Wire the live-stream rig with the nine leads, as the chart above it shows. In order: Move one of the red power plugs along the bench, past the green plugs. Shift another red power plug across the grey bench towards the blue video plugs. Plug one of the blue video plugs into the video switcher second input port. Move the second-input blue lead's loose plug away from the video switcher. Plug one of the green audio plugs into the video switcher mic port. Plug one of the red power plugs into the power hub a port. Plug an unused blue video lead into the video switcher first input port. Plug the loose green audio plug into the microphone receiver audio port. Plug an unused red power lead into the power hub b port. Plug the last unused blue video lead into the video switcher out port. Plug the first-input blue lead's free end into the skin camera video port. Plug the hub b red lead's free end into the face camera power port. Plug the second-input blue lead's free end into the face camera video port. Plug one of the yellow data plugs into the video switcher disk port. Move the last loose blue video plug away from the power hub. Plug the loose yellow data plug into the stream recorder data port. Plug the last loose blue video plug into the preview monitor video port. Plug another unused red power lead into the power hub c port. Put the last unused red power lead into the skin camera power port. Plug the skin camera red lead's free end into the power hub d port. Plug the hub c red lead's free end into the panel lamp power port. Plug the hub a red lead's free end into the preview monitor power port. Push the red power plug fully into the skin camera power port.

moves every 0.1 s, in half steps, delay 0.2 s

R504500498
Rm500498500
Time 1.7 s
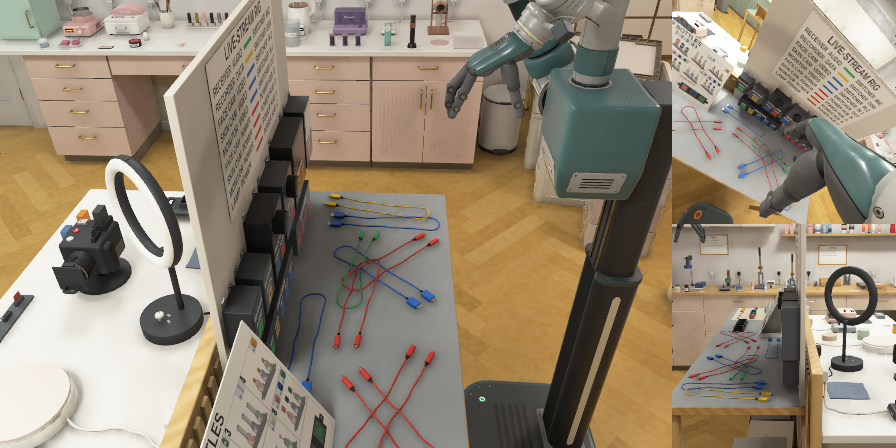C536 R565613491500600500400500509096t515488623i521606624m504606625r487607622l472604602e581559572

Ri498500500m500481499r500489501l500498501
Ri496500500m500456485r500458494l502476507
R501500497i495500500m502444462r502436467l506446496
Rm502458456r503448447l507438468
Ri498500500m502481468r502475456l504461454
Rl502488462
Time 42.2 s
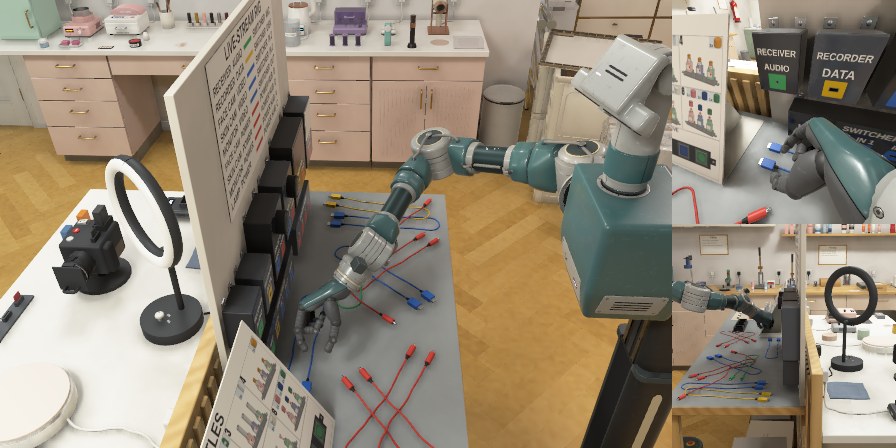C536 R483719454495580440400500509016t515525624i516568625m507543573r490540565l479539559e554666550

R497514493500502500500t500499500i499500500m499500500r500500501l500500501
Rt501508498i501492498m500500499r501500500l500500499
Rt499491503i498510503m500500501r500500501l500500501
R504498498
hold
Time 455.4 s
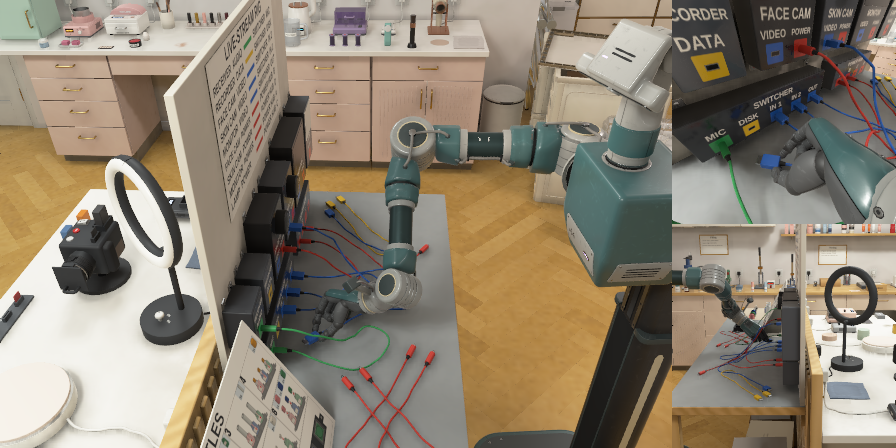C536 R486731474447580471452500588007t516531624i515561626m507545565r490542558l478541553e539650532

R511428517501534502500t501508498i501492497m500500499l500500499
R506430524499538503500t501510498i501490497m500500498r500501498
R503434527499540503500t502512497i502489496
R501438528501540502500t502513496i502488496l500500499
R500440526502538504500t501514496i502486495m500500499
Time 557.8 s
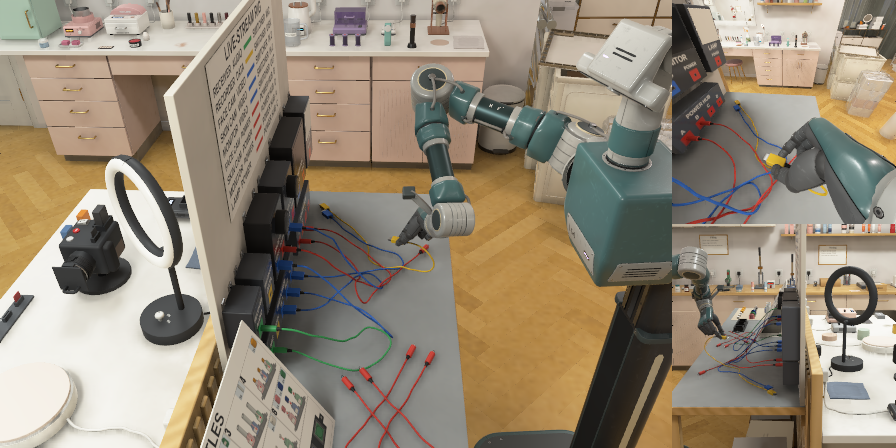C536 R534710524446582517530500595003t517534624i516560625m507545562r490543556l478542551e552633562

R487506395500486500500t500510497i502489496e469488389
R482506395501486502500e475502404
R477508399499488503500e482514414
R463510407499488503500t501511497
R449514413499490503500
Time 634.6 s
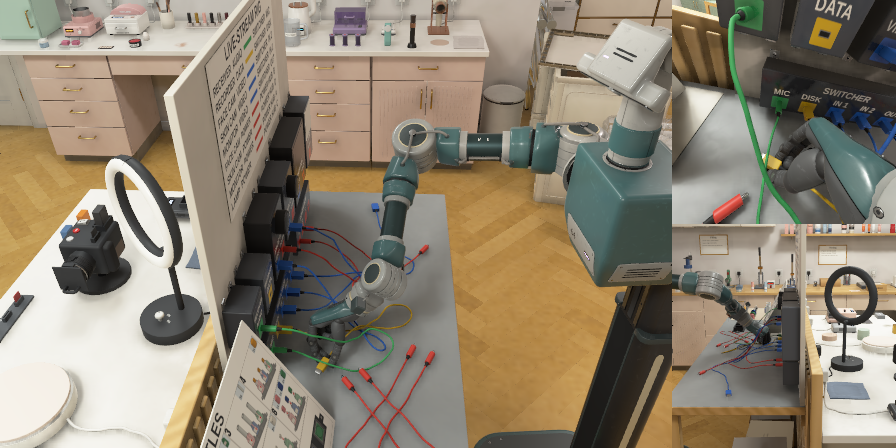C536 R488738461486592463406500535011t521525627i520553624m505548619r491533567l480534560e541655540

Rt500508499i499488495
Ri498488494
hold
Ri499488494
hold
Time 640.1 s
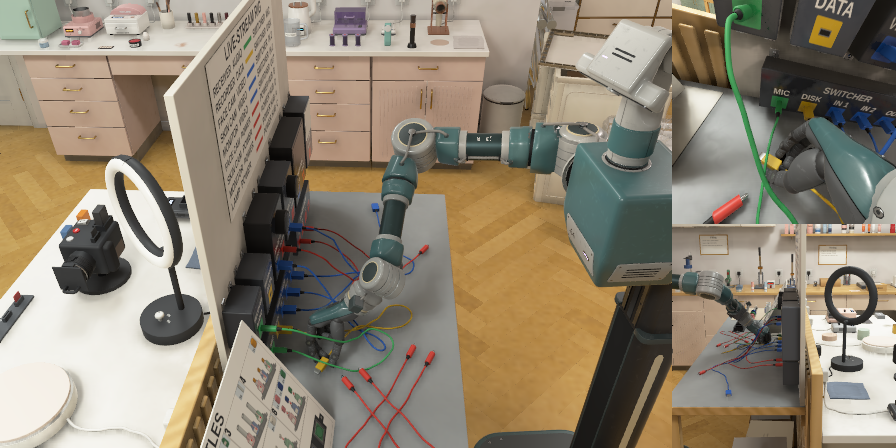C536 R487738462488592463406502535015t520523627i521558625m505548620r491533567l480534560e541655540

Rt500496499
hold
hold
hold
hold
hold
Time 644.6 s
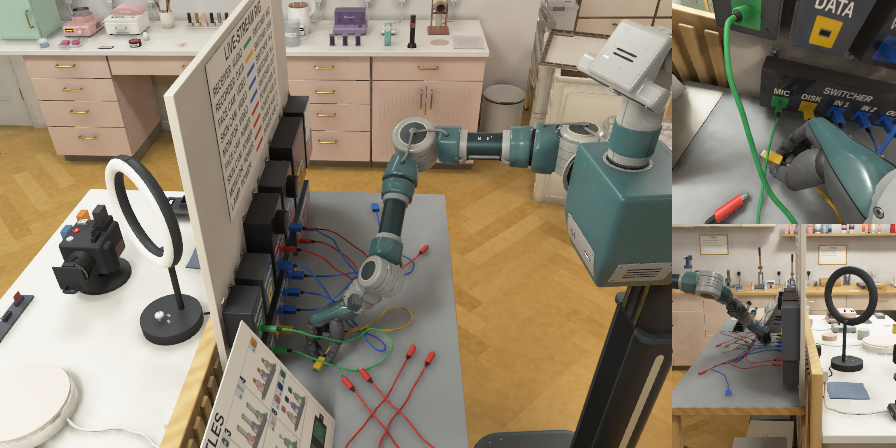C536 R488737461489592462407504535008t521535624i521562627m501554622r491533567l480534560e541655540

hold
hold
R500498500
R503494501
R504488500500504500500
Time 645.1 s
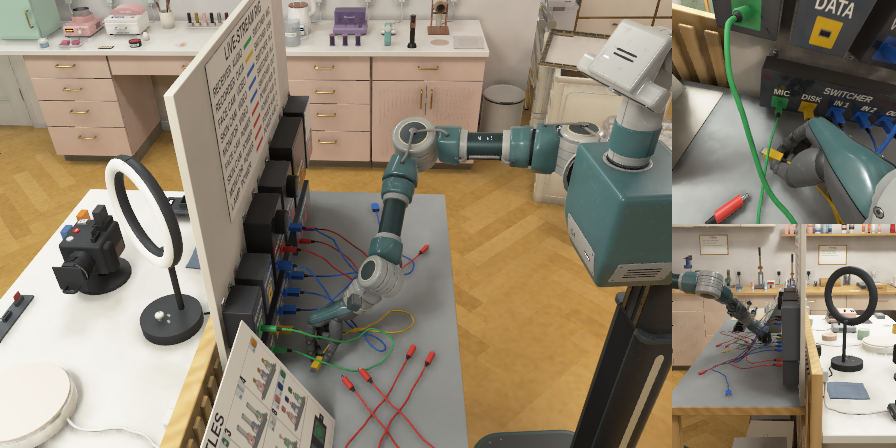C536 R488737461490592462407504535006t522539624i521566628m501556622r491533567l480534560e541655540

R507486501501510502500t497496502m502493500
R511488500500518504500t496493502m502493500
R515492500500524504500t495493502m502492498
R517494499500530504500t498502499m500499499
R516494502500532506500t501513496
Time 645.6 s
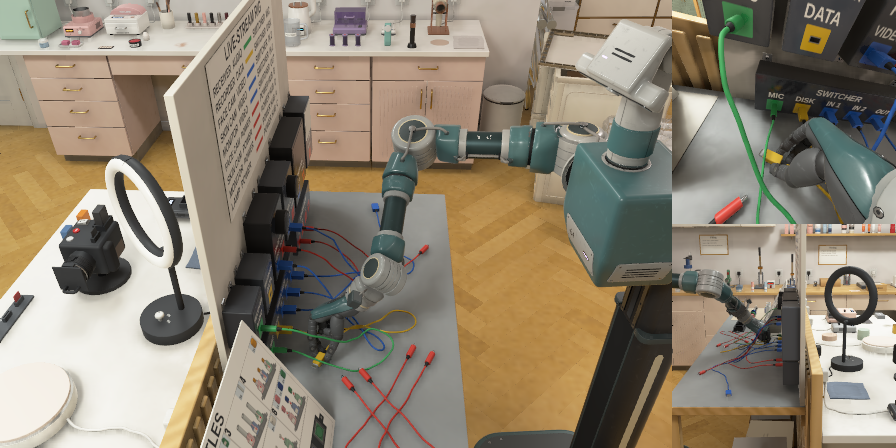C536 R488735462486592463409503542011t519531626i520559627m500556625r491533567l480534560e541654540

R516492502502534506500t504518495
R514490503502534504500
R513488501502534504500t505510498
R512488502502534504500t508515497e494504466
R512488502502532504500t509519495e494500466
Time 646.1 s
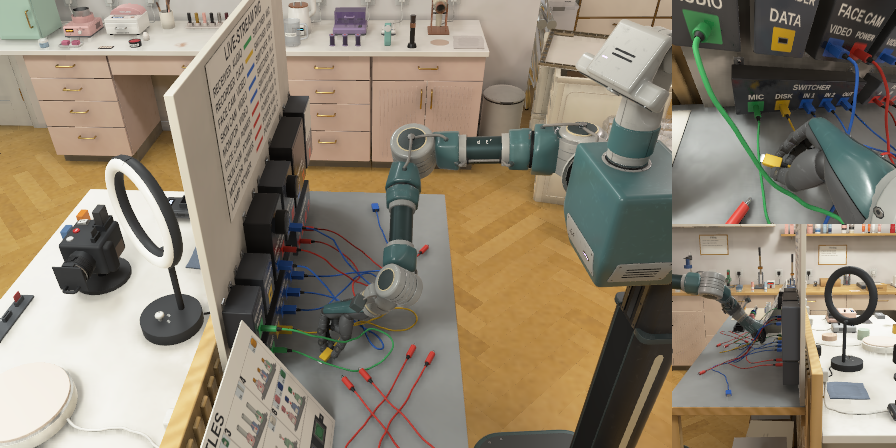C536 R491733463472591470425499567010t517531626i520558626m500555624r491533567l480534560e540656535

R512488502502530504500t508521494e496506469
R509490501503526501500t504525492
R506492500503520501500t499526490
R504494500
hold
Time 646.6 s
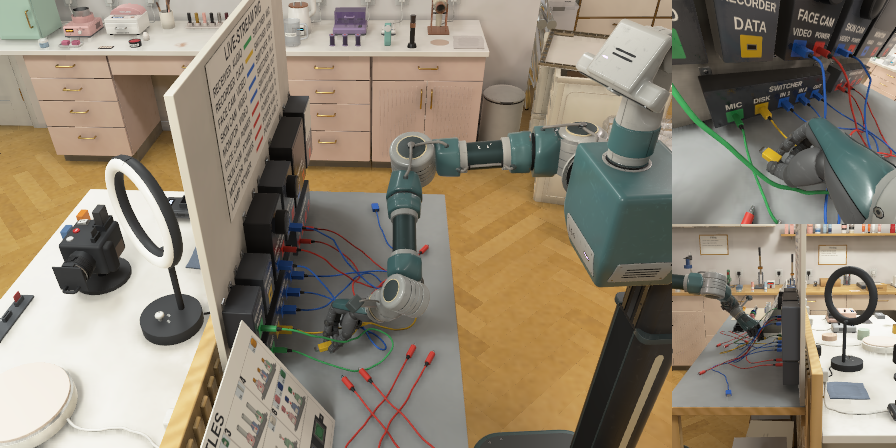C536 R493730465462590480447497585008t526536625i520562627m500555624r491533567l480534560e539657527

hold
hold
R502488499501510502500
R503474501503518503500
R504462500504526505500
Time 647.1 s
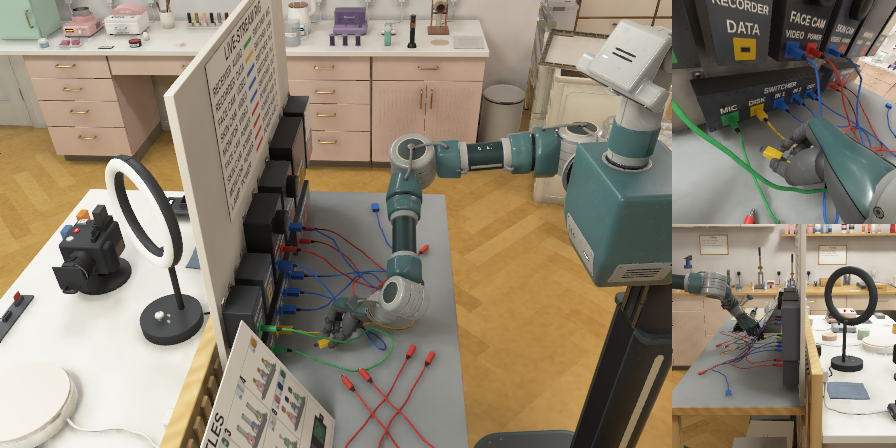C536 R494730465461590482451496587005t524541624i521567628m500555624r491533567l480534560e539657526

R504454500507530506500
R502444499511532506500e497478456
R499436498516530506500
R493424494522526506500
R485416489528520506500
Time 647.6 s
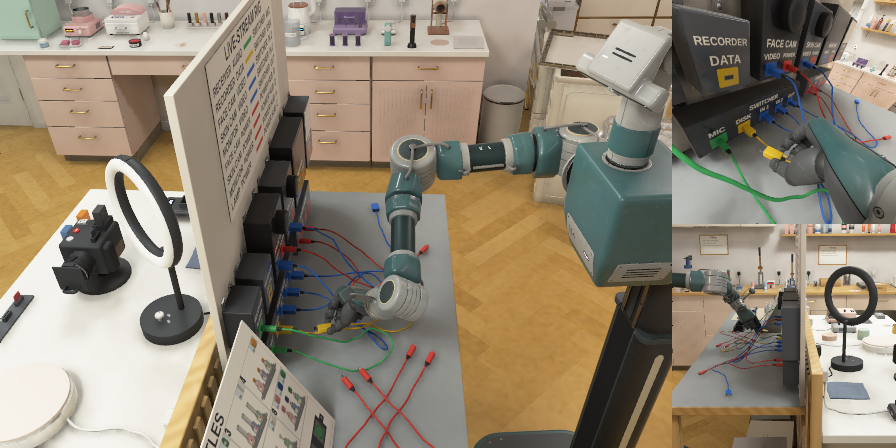C536 R493719466455589497473490596005t524541624i521567628m500555624r491533567l480534560e538654519

R470422486528516504500e508444421
R458440487522514502500e513450421
R453460491514510503500e510488446
R459482495507504501500e506516472
R477494501
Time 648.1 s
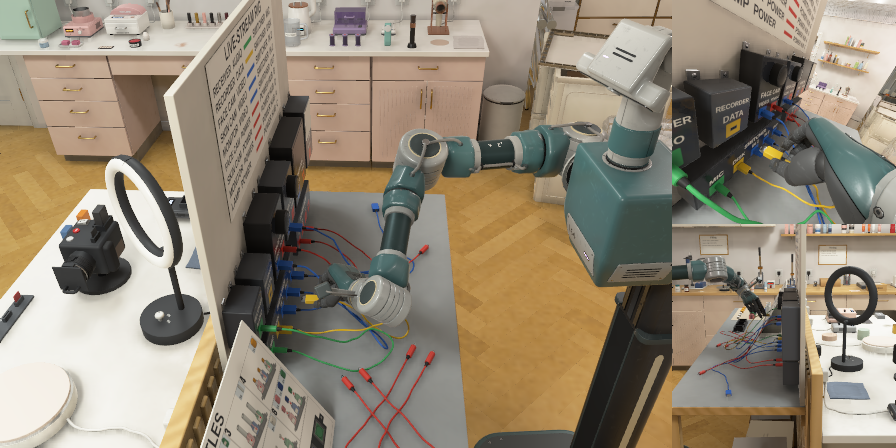C536 R487700465453585525491468594005t524541624i521567628m500555624r491533567l480534560e540642501

hold
R503498501501500502500
hold
R502500499
R498500501498500501500
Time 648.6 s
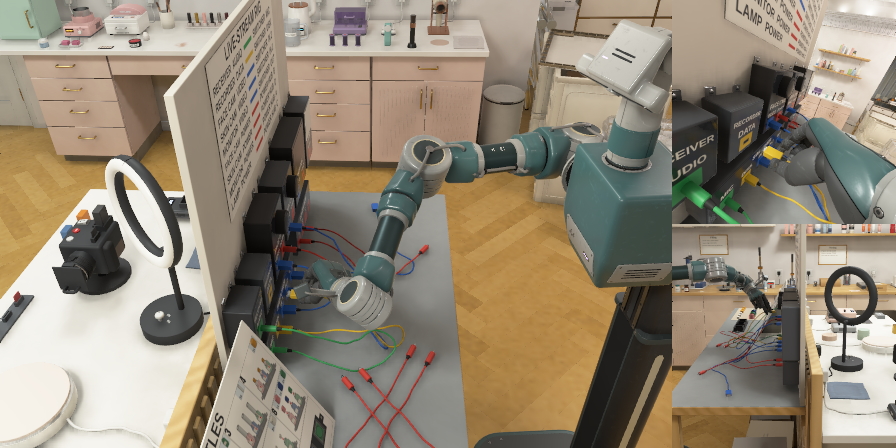C536 R481697465453584528493465593005t524541624i521567628m500555624r491533567l480534560e540644498

R484500502486498502500e496510521
R469500504476496504500e494514537
R468500507480496504500e493518525
R474500504e498518505
R483498501e500514496
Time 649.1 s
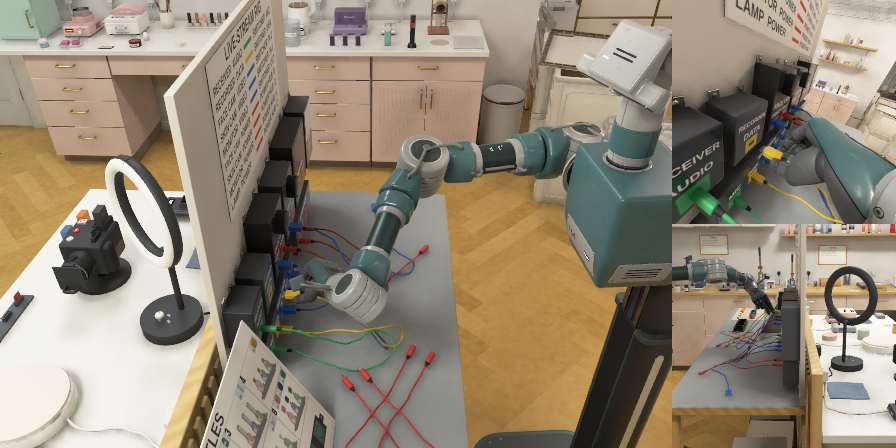C536 R478698465452585522493471595005t524541624i521567628m500555624r491533567l480534560e540645501

R491500499e500514494
R496498500
R498498501
R497498499
R497500499
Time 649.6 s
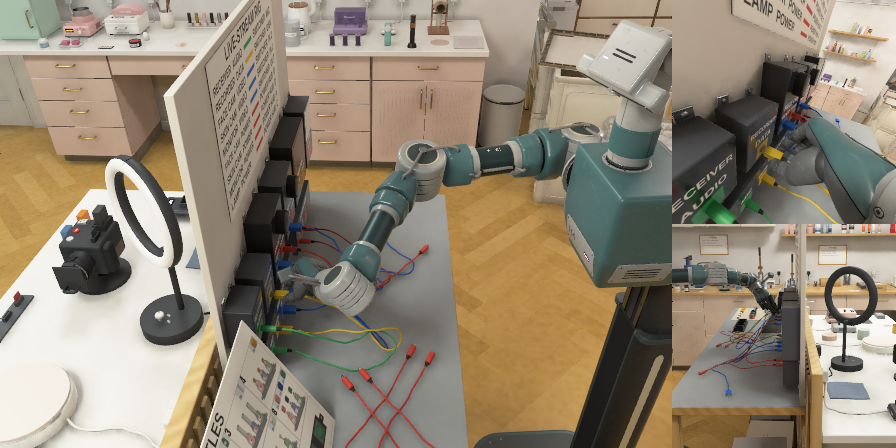C536 R472698465451586516492477597005t523541624i520567628m500556624r491533567l480534560e539649502

hold
hold
R498500501
R497498503
R496498502t498495501
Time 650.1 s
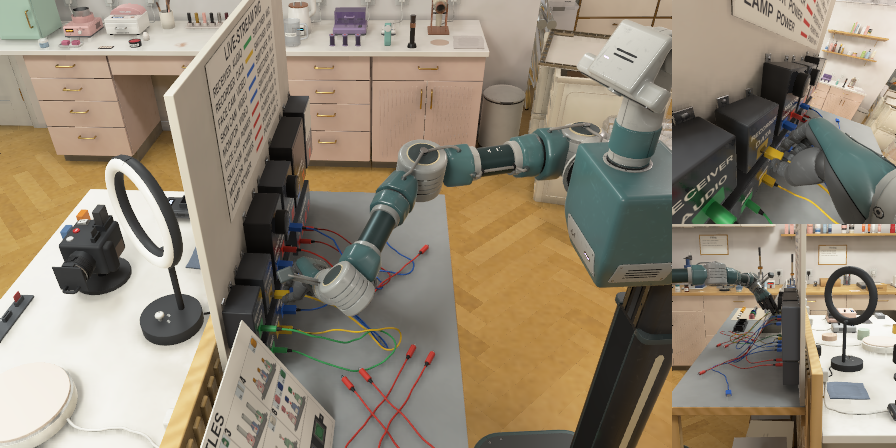C536 R472698466451586517492477597005t522541624i520567628m500556625r491533567l480534560e539649502

R496498500t497491502m501497498
R494500496t497489502m501496498
R494498496t499498499m500499499
R498496496t501510497i500491497m500501501
Rt503520494i500492497e500510496
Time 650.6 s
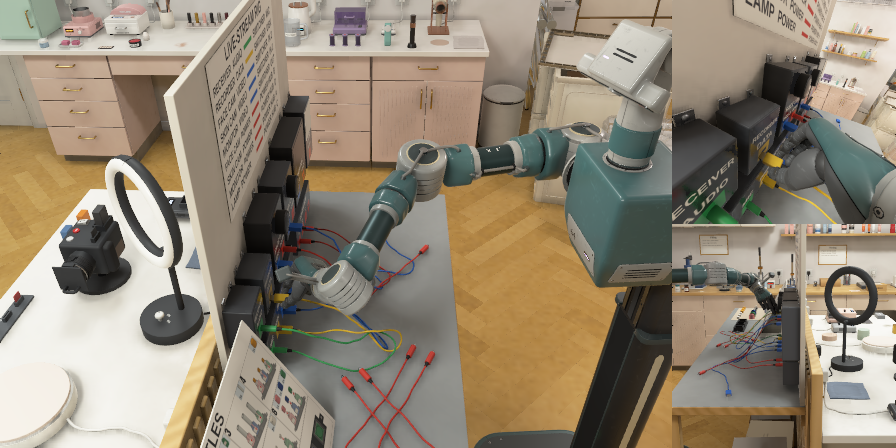C536 R471698466451585516492477597012t518527627i520555626m501554623r491533567l480534560e539649502

R504498500
R503502503t504514498
R503502501t505515499i500489496
Rt505513499i499487495
Rt506518497
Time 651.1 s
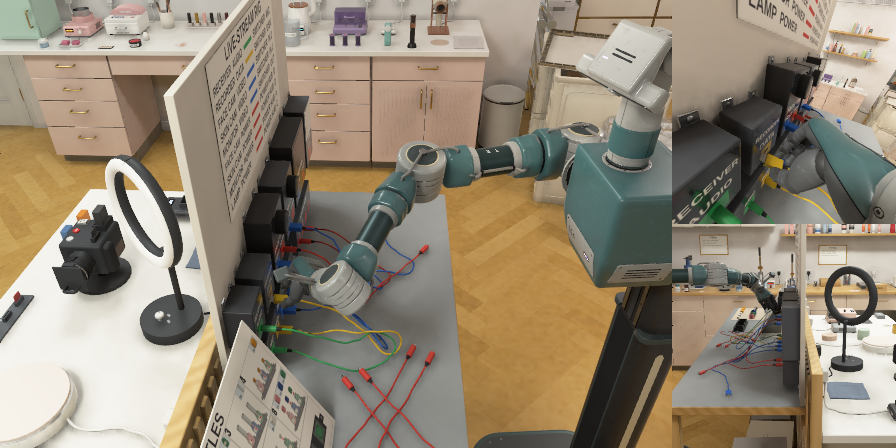C536 R471698466451585516492477597011t518529625i521556626m501555624r491533567l480534560e539649502

R501498497t506527492i498486495
Rt505527491
hold
hold
hold
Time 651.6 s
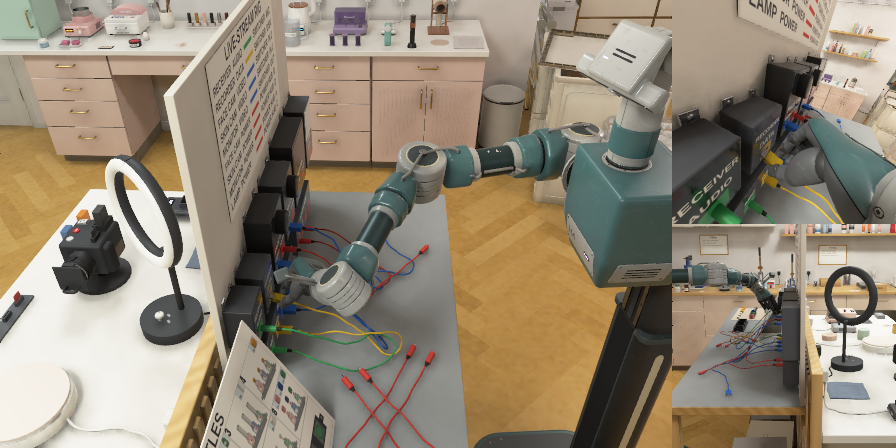C536 R471698465451585516492477597009t521532627i520559627m501555624r491533567l480534560e540649502

R507498501t498506497
R514500503498502501500t497506497
R519512503491504499500
R519524505484508498500t500515495
R507534512478510500500t503522494
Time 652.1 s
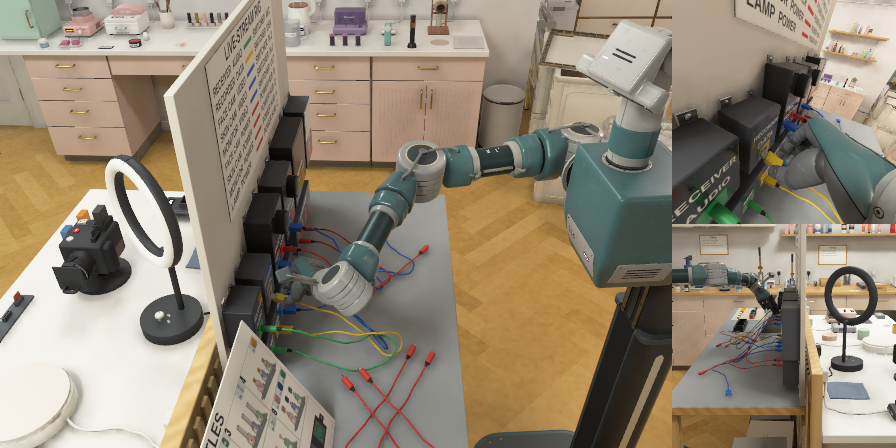C536 R472698465451585516492477597011t520530626i520557627m501555624r491533567l480534560e539649503

R494538516478512500500t504521494i500486495
R488534512478508500500
R489526505480502500500e498508516
R486512504e500496504
R484502502
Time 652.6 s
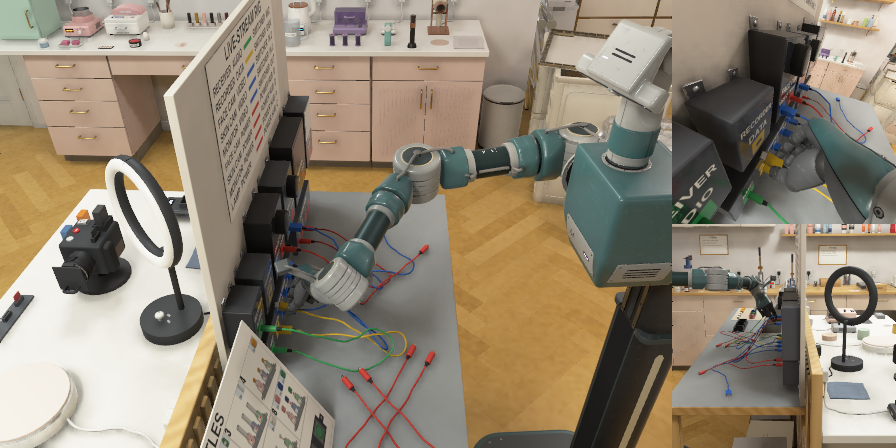C536 R472706468452588505500495600010t519531626i520557627m501555624r491533567l480534560e539654508

R490494498
R501488497500500500500
R506482500
R508482499
R506484500
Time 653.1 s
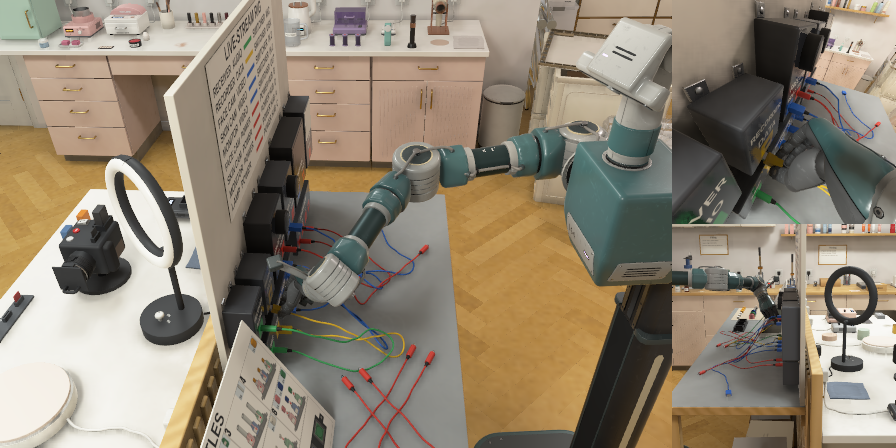C536 R469708468452588500500500600010t519531625i520558627m501555624r491533567l480534560e539653509

R506486498
R504490498
R504494498
R504496498
hold
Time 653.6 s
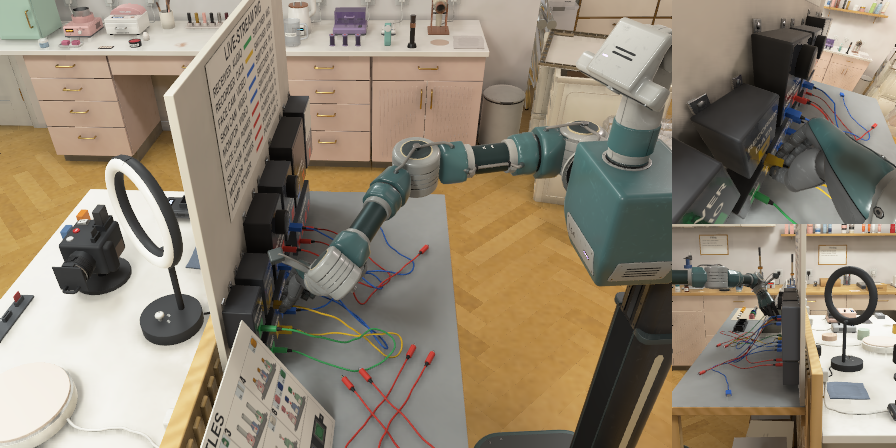C536 R470704468452588500500500600010t519531625i520558627m501555624r491533567l480534560e538651510

hold
R504494498
R504490498
R506492498
R510494498
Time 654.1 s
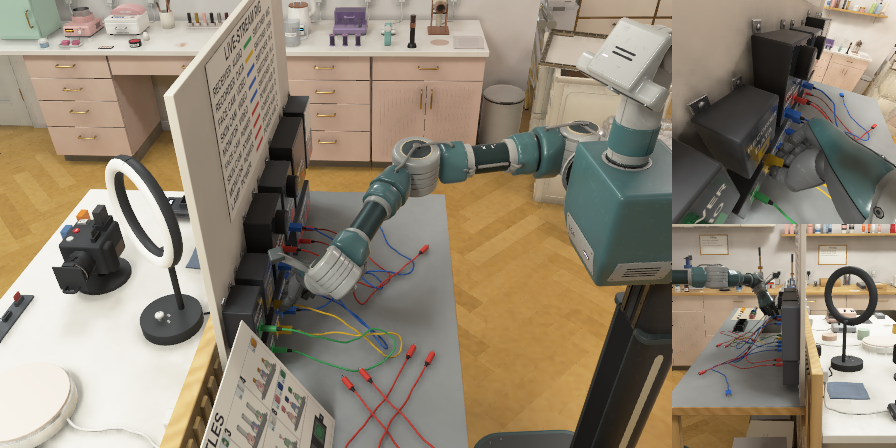C536 R470703468452588500500500600010t519531625i520558627m501555624r491533567l480534560e538650510

R518496497
R524494496
R529490497503504501500
R531484496504510500500
R526476494506512500500
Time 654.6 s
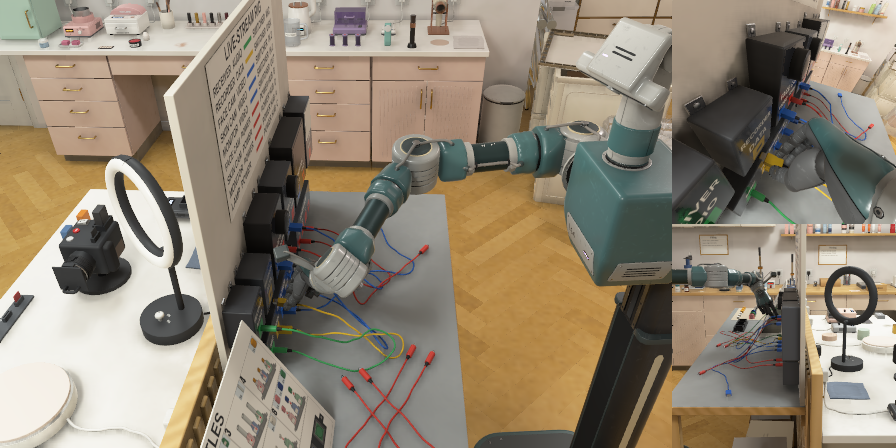C536 R473702468452588500500500600010t519531625i520558627m501555624r491533567l480534560e538650511

R516474496506512500500
R507484497504508500500
R504494498
hold
Re501492493
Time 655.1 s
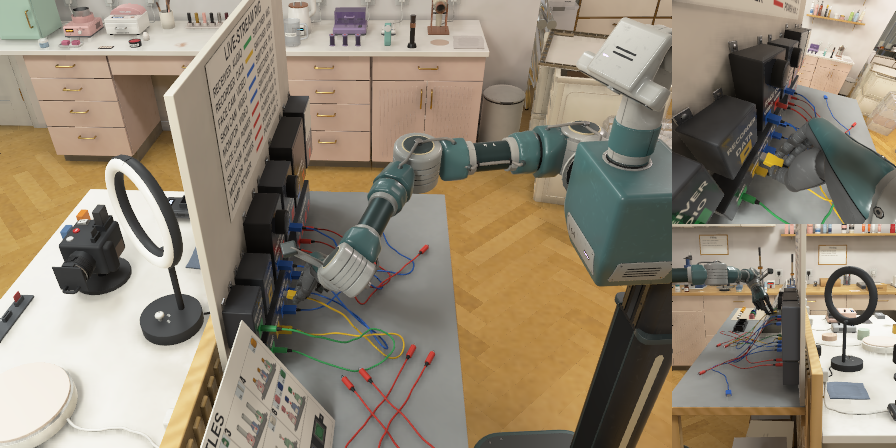C536 R478697467452588508509495600010t519531625i520558627m501555624r491533567l480534560e539648508

hold
hold
R504514498t501508499
R500530500t502512498
R487538501t501512498
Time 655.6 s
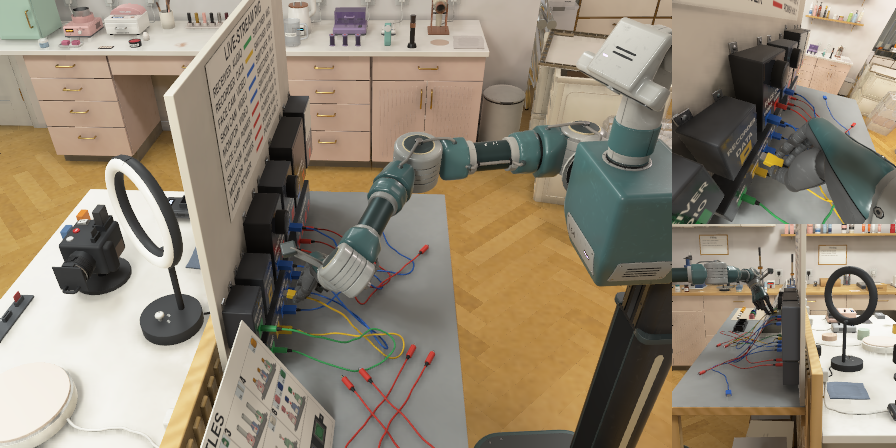C536 R478697467452587509509495599010t519531625i520558627m501555624r491533567l480534560e539647508

R474534500t501516497
R468518500t503520494
R468504502500500500500t503522494
R483492501e503510486
R496486500e500514494
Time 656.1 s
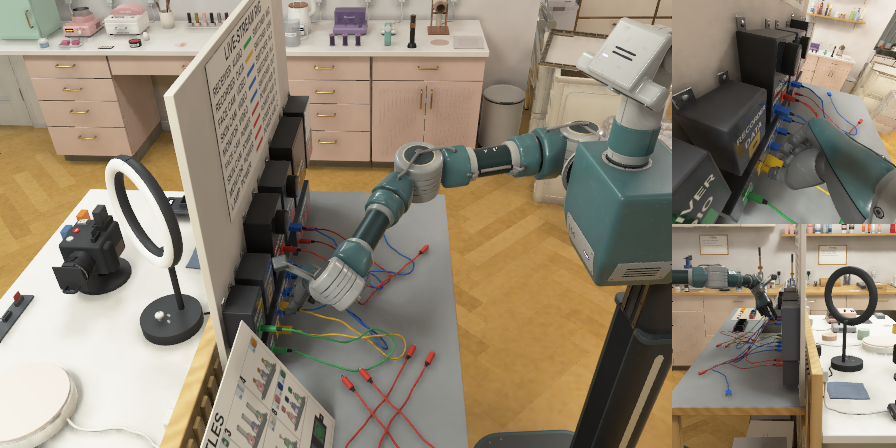C536 R472705468452588509509495599011t519529627i520556627m501555624r491533567l480534560e539651505

R503486501e500502500
R503486501e499496498
hold
hold
hold
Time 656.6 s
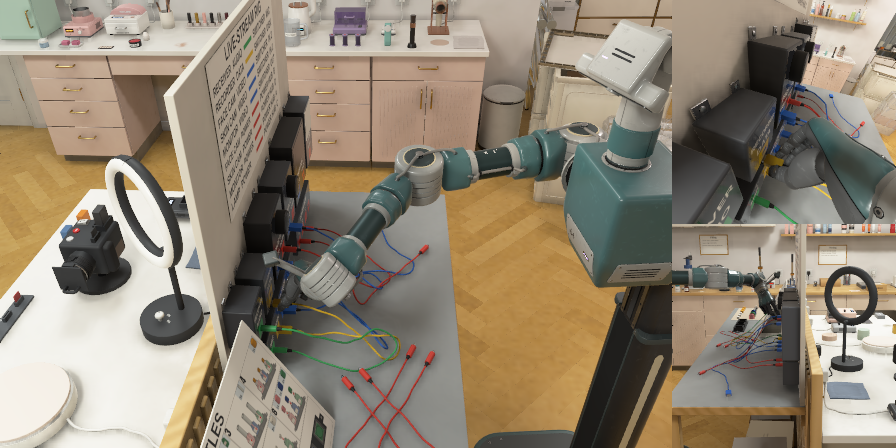C536 R470702468453588509509495599010t520531626i520558627m501555624r491533567l480534560e539652504

hold
hold
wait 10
Rt501498500i500499500
Rt502496500i500499500
Rt503496500i500499500
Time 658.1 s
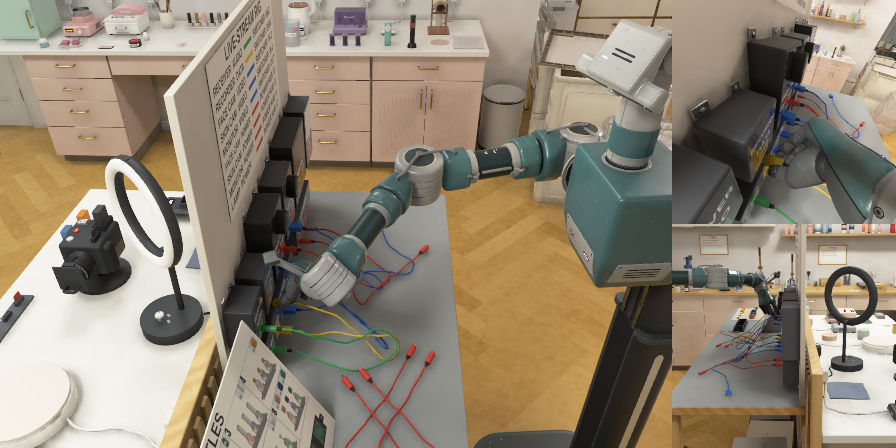C536 R470702468453588509509495599010t521531626i520558627m501555624r491533567l480534560e539652504

hold
Rt501501499
Rt498505499m501501501
Rt497507499
Rt497507499m501500501
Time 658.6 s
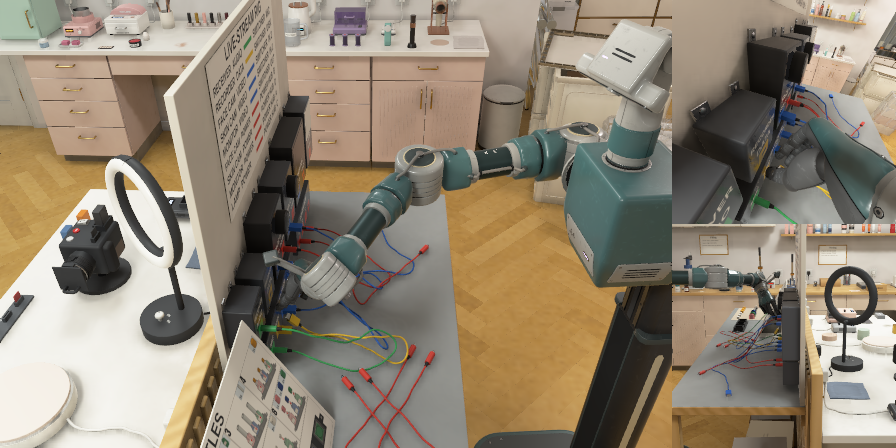C536 R470702468452588509509495599014t524527626i520558627m501555624r491533567l480534560e539652504

Rm502500500
Rt499503500
Rt500502500
hold
R506498500t495501499i497499498m501490489r499507499l499504497
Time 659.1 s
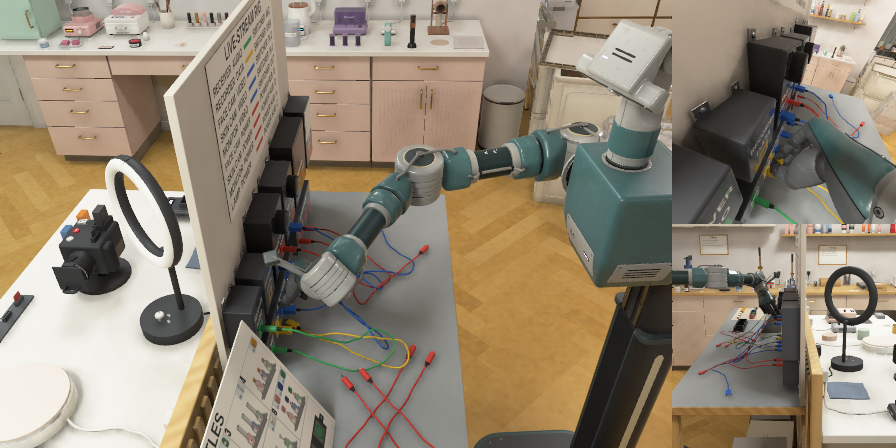C536 R470702468453588509509495599006t520535625i520557627m503556625r491533567l480534560e539652504

R523498499t495495499i497504498m502484461l499505499
R544502497i497506498m502490454l499504500
R557518496498496501500t498495500i498506500m501498466r500502500e497500534
R561538501496492500500e496492536
R555548503496490500500e498494536
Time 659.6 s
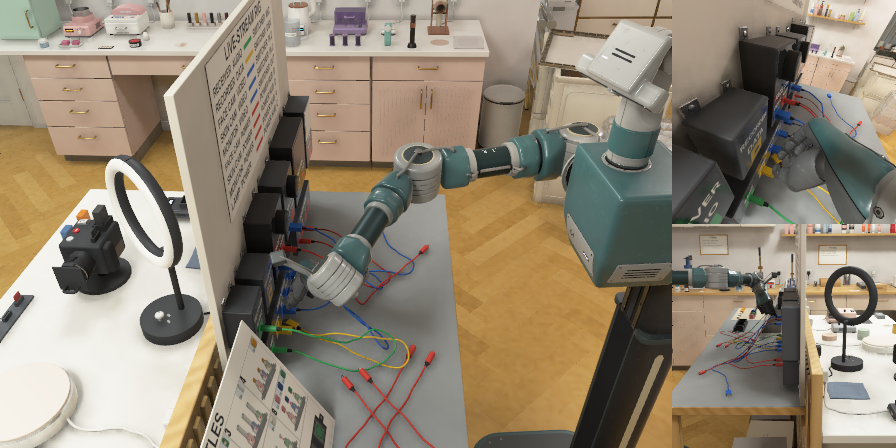C536 R473702468452588509509495599000t516535624i517558625m506541599r490539566l479538559e539652507

R547548504496490500500m500500498e499502529
R541544505497492499500
R531532502497494499500
R520522500497496499500m500501499
hold
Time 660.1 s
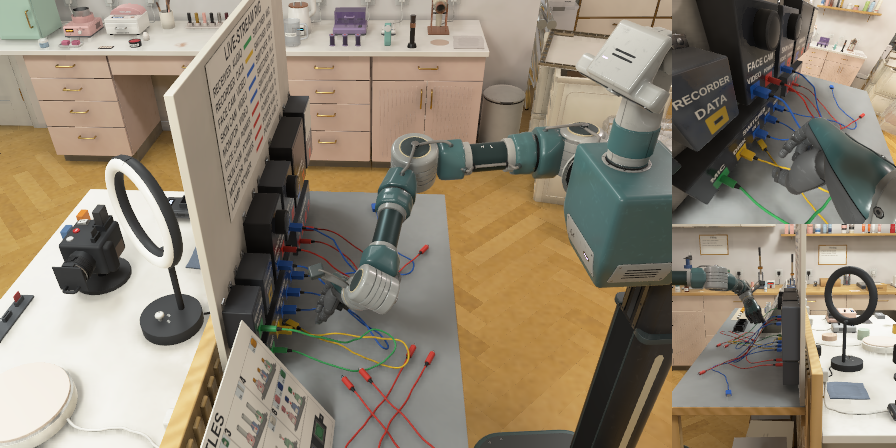C536 R487713468452588501501499600006t515531624i516562626m506543576r490540566l479539559e538652515

hold
hold
hold
R517512499501508502500t500502500i500498500e500500489
R530528500500514506500t501506498i501493498m500500499e500506485
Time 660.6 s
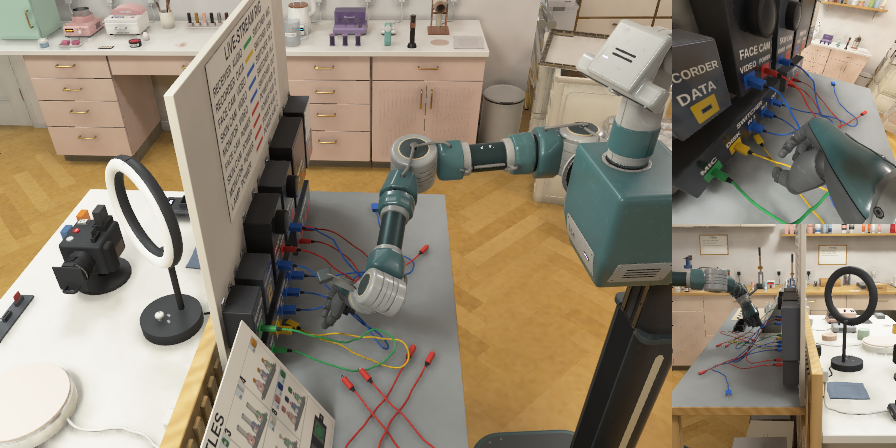C536 R490716469452588499499500600007t515531624i516562626m506544575r490540566l479539559e538653517

R539540501501518508500t500502500i500498500e501512482
R542544502500518506500e502506478
R533544501502514504500e503510481
R522538502
R511524500
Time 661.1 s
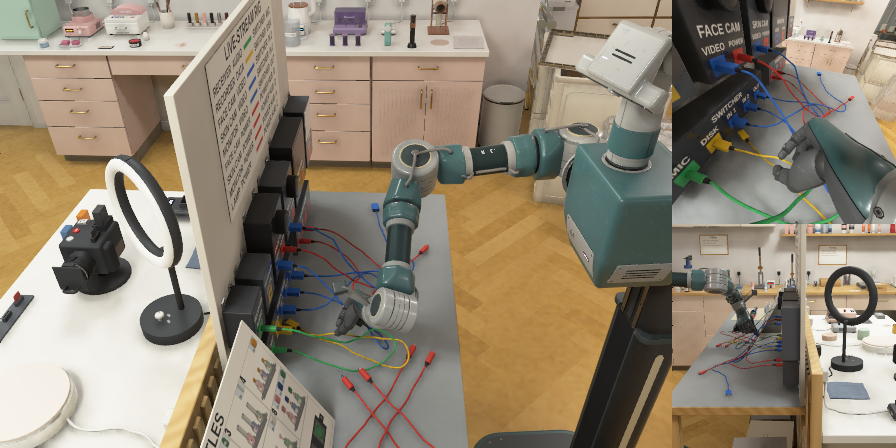C536 R497725470448585506512500599003t515534624i516559626m506544574r490540566l479539559e538654513

R504506500
hold
hold
R496502500499498498500t500502500i500496500
R489506500498494496500t500503499i500496499
R487516499498492496500t501511497i502489496m500500498r500500498l500500499
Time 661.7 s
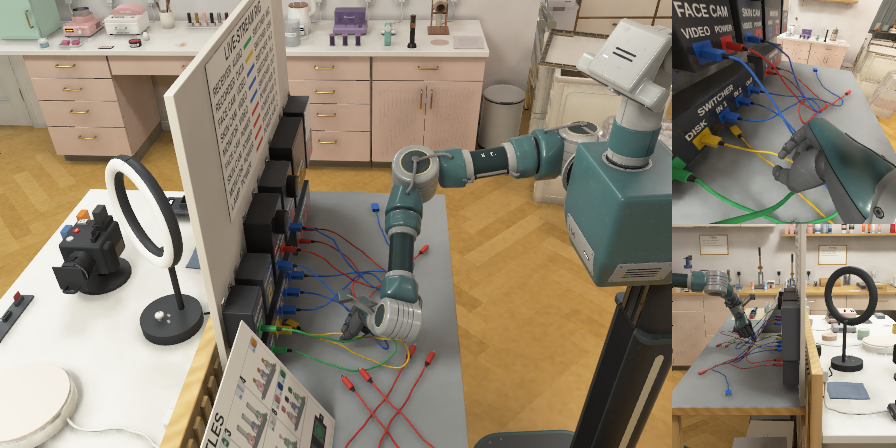C536 R499729470448585508514500599003t515534624i516560626m506544574r490540566l479539559e539657512

R488526498501494497500t500502500i500498500m500500501r500500501l501500500
R495528498501496497500t500507498i501493498m500500499r500500499l500500499
R499524498t501513495i502486494m500500497r500500497l501501498
R502518499t500499500i500501500m500500501r500500501l500500501
R504514498t500497502i499505502m500500502r500500501
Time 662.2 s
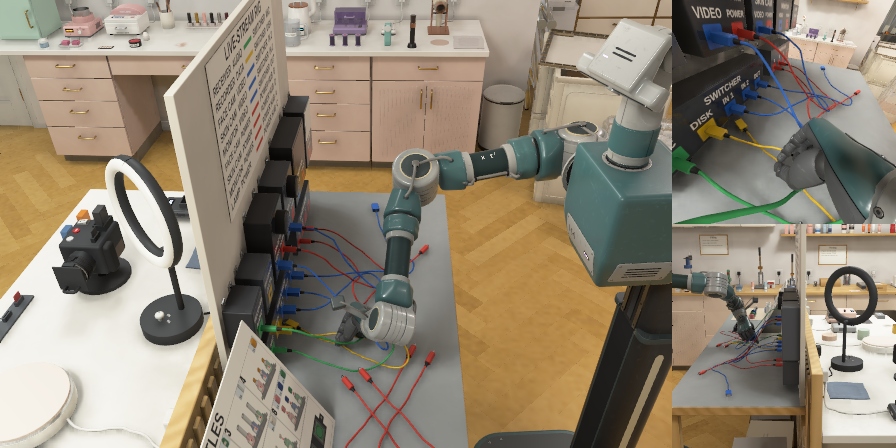C536 R496734470451587505509500600000t515539623i517553625m506544574r490540566l479539559e539659511

R509508496m500500502r500500502l500500502
R516502491t500499501m500500501
R529500486
R537500480
R541500479
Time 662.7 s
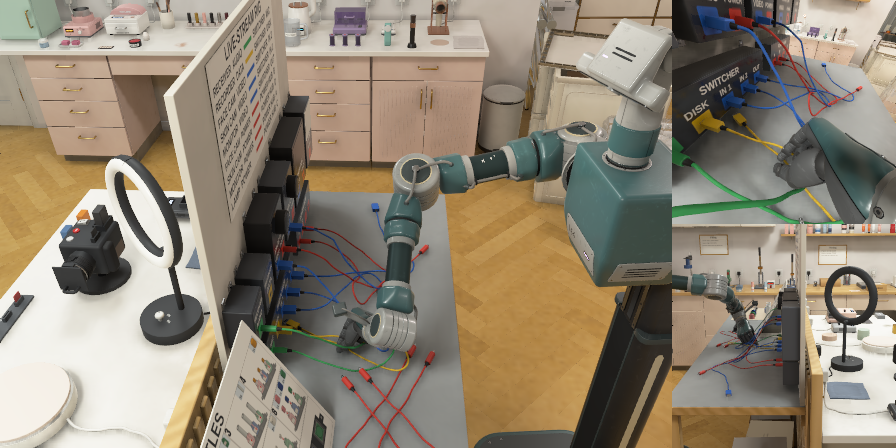C536 R497738469451587505509500600000t515538625i516556626m506544574r490540566l479539560e539661511

R540498477
R543500478e504522490
R541498479e506530498
R525492487e504522498
R507486495e500500500
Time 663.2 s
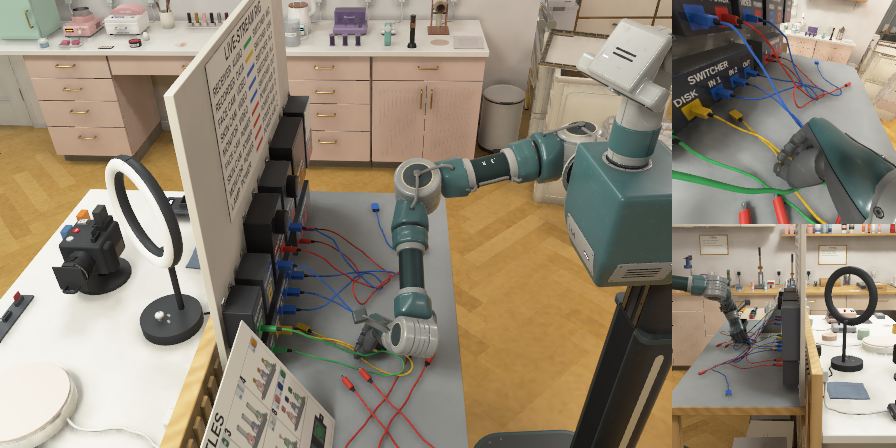C536 R506737465451587504509500600000t515538624i516556626m506544574r490540566l479539560e540663508

R488478503e496476500
R473472509e493466505
R461464516
R459466521
R474476515
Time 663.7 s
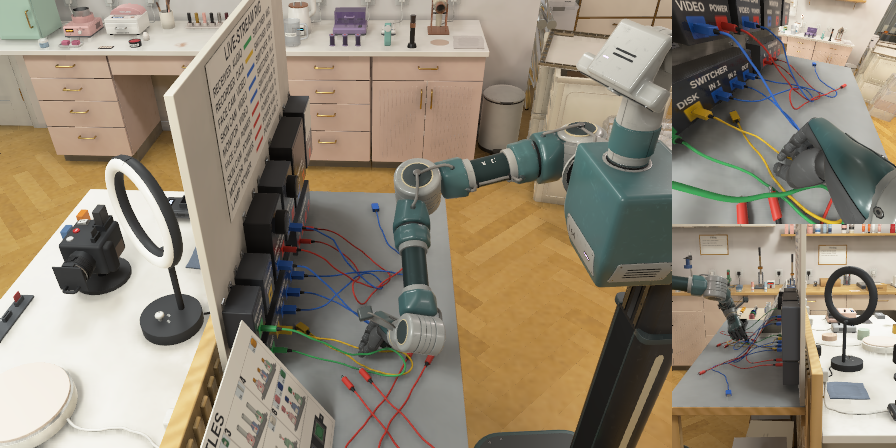C536 R508733463451587504509500600000t515538624i516556626m506544574r490540566l479539560e540662509

hold
hold
hold
R493498499500514500500t500498500i500502500
R482498499501528502500t500495500i500504499
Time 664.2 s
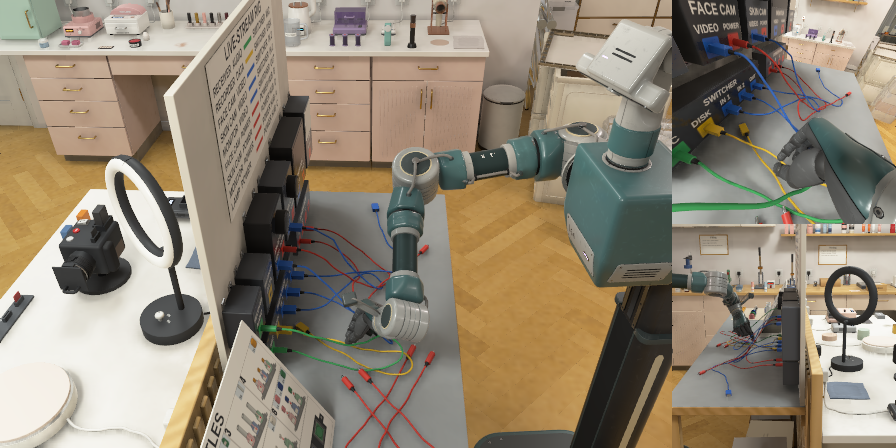C536 R502729466451587504509500600000t515538624i516556626m506544574r490540566l479539560e539658511

R474510496500534504500e509534464
R475524497500532506500t500497500e512554462
R485530500502520504500e513554475
R496528502e511544489
R502524499501500502500e509534496
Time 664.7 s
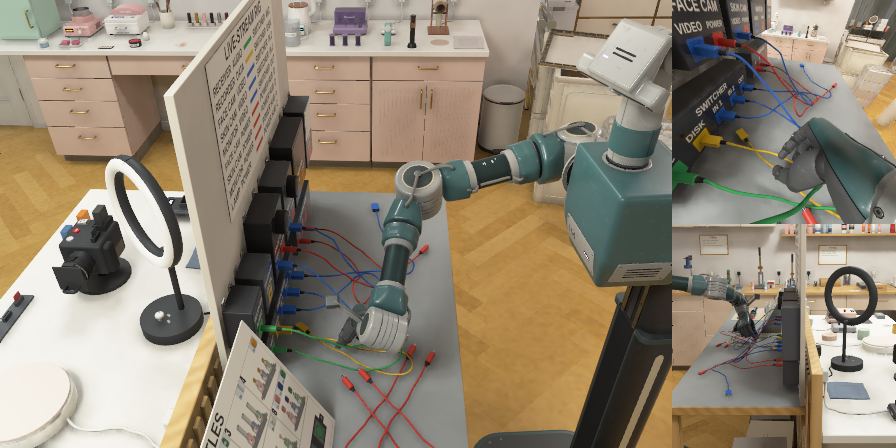C536 R497730466451586514528500596002t515534624i516559625m506544575r490540566l479539560e540664505

R503522501e507526497
hold
R502502499
hold
hold
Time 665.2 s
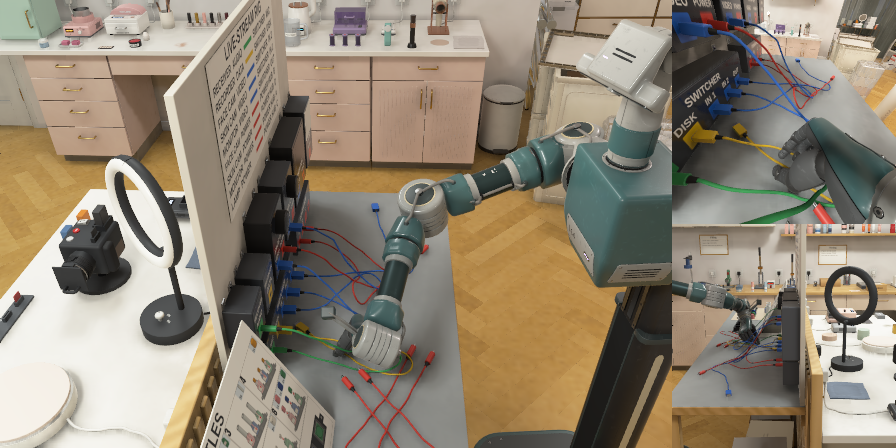C536 R496737467451585518533500594003t515534624i516560625m506544575r490540566l479539560e543672504

R502500499t500505500i500497501
R502502499e504512500
Rt500505500i500496500
Rt500505500i501493500
Rt500505500
R502500499t500505500i501493499
